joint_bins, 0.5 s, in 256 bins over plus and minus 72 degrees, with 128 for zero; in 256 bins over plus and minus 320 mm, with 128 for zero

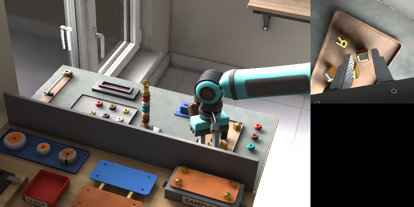R joints -9 -9 118 6 75 52, 521 98 31, -9 9 -99, 70 72 0, 32. Base. Camera 137 1263 1127, 35 -71 -60, -89 -46 3

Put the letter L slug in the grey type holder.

128 127 126 128 130 128 28 128 128 128
